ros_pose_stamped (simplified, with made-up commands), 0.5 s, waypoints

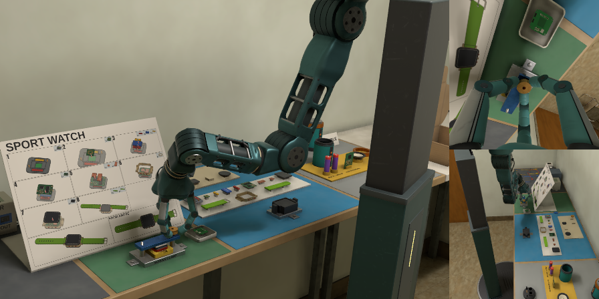R 311 323 57, 0 0 -100, -94 33 1, 21, tips 0 -19 151, 16 9 151, -16 9 151. Base. Camera -474 1323 694, 51 -80 -32, -83 -56 5
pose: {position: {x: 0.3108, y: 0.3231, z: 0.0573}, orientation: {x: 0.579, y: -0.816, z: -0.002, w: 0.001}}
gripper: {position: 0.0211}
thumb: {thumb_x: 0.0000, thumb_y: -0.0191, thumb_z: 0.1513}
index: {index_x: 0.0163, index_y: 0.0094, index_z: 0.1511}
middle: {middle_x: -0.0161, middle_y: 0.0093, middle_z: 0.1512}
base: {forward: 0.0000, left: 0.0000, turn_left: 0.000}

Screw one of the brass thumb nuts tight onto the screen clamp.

pose: {position: {x: 0.3115, y: 0.3233, z: 0.0572}, orientation: {x: 0.788, y: -0.616, z: 0.001, w: 0.003}}
gripper: {position: 0.0254}
thumb: {thumb_x: 0.0000, thumb_y: -0.0217, thumb_z: 0.1520}
index: {index_x: 0.0176, index_y: 0.0106, index_z: 0.1514}
middle: {middle_x: -0.0179, middle_y: 0.0107, middle_z: 0.1519}
